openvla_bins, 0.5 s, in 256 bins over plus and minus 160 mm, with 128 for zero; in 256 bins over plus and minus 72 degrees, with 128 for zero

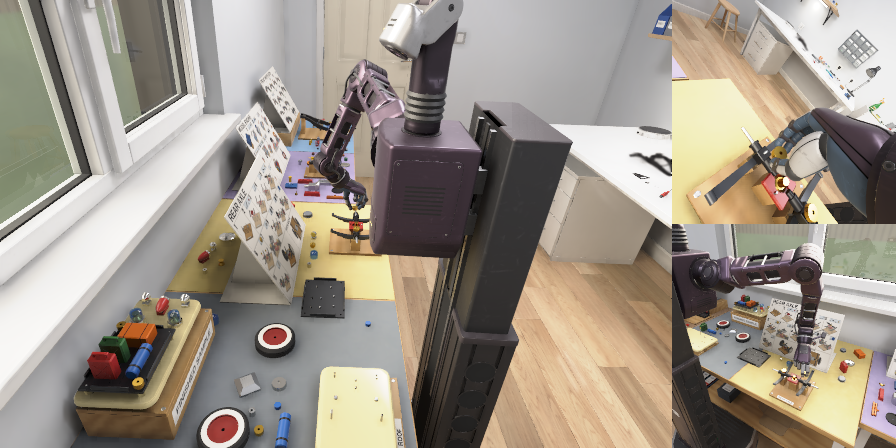R 61 -58 1327, 2 83 56, 95 -18 25, 14, tips 13 27 104, 20 53 105, 5 53 105, -9 36 47, -18 35 42. Base. Camera 734, 3 -86 -50

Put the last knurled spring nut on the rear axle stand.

128 127 133 130 124 124 0 128 128 128 128 128 128 128 128 128 128 128 128 128 128 128 128 128 128
